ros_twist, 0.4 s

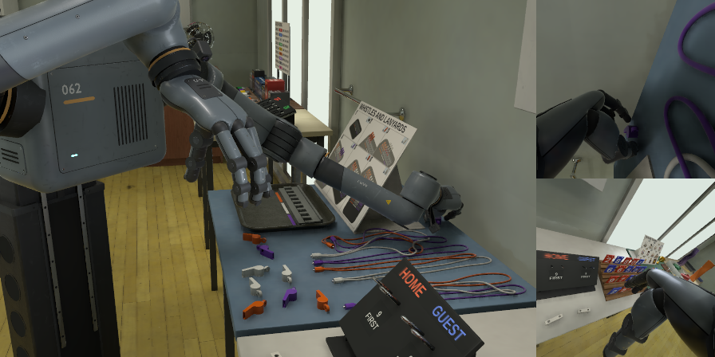R 497 -95 344, 0 0 -100, 100 0 0, 96, tips 17 -13 122, 29 106 123, 6 107 125, -18 107 121. L 450 760 20, -48 51 -71, -57 -80 -19, 21, tips 17 -20 123, 26 -72 125, 6 -44 75, -13 -41 67. Base. Camera 962 -585 558, -60 74 -30, 78 63 -1

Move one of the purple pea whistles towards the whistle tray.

right_twist: {linear: {x: 0.000, y: 0.000, z: 0.000}, angular: {x: 0.00, y: 0.00, z: 0.00}}
right_gripper: {position: 0.096}
right_thumb: {thumb_x: 0.000, thumb_y: 0.000, thumb_z: 0.000}
right_index: {index_x: 0.000, index_y: 0.000, index_z: 0.000}
right_middle: {middle_x: 0.000, middle_y: 0.000, middle_z: 0.000}
right_ring: {ring_x: 0.000, ring_y: 0.000, ring_z: 0.000}
left_twist: {linear: {x: 0.000, y: 0.000, z: 0.000}, angular: {x: 0.00, y: 0.00, z: 0.00}}
left_gripper: {position: 0.013}
left_thumb: {thumb_x: 0.000, thumb_y: -0.016, thumb_z: 0.000}
left_index: {index_x: 0.000, index_y: 0.013, index_z: 0.000}
left_middle: {middle_x: 0.000, middle_y: 0.000, middle_z: 0.000}
left_ring: {ring_x: 0.000, ring_y: 0.000, ring_z: 0.000}
cmd_vel: {linear: {x: 0.000, y: 0.000}, angular: {z: 0.000}}
